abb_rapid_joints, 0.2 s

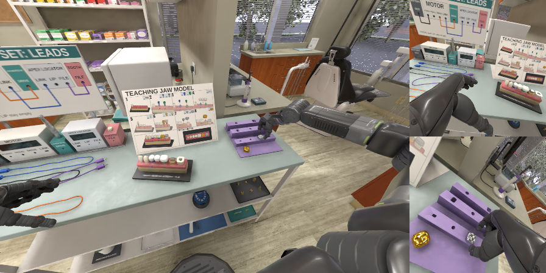R joints 106 81 -113 93 75 -46 28, 490 -507 61, 0 0 -100, 99 -15 0, 23, tips 15 20 124, 15 73 126, 6 44 74, -10 40 66, -21 39 60. L joints 87 104 -85 140 79 -34 74, 355 266 173, 18 -68 -71, -97 -26 0, 96, tips 15 12 123, 21 -106 124, 4 -106 125, -13 -107 122, -28 -104 102. Torso joints 297. Base. Head -21 39. Camera 88 -31 516, 70 -27 -66, -35 -94 1
T_ROB_R: MoveAbsJ [105.8,81.5,-112.8,93.2,75.1,-46.5,27.6], vmax, fine, tool0;
T_ROB_R: g_MoveTo 23.3;
T_ROB_R: Set_thumb [15.0,20.1,124.3];
T_ROB_R: Set_index [15.4,73.1,125.5];
T_ROB_R: Set_middle [6.4,43.7,74.3];
T_ROB_R: Set_ring [-10.0,40.3,66.1];
T_ROB_R: Set_little [-21.4,38.8,59.7];
T_ROB_L: MoveAbsJ [86.9,104.0,-84.7,140.4,78.8,-34.4,73.8], vmax, fine, tool0;
T_ROB_L: g_MoveTo 96.0;
T_ROB_L: Set_thumb [15.0,12.0,123.1];
T_ROB_L: Set_index [21.1,-105.7,124.2];
T_ROB_L: Set_middle [4.0,-106.2,125.3];
T_ROB_L: Set_ring [-12.6,-106.9,121.6];
T_ROB_L: Set_little [-28.2,-104.4,102.2];
Set_torso [297.0];
Set_base [0.0,0.0,0.0];
Set_head [-20.6,39.4];

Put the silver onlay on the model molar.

T_ROB_R: MoveAbsJ [104.9,81.3,-113.2,93.1,74.5,-45.2,28.2], vmax, fine, tool0;
T_ROB_R: g_MoveTo 23.1;
T_ROB_R: Set_thumb [15.1,20.0,124.8];
T_ROB_R: Set_index [15.3,72.8,125.6];
T_ROB_R: Set_middle [6.4,43.9,74.3];
T_ROB_R: Set_ring [-10.1,40.3,65.2];
T_ROB_R: Set_little [-21.1,38.8,59.8];
Set_base [-0.1,0.0,0.0];
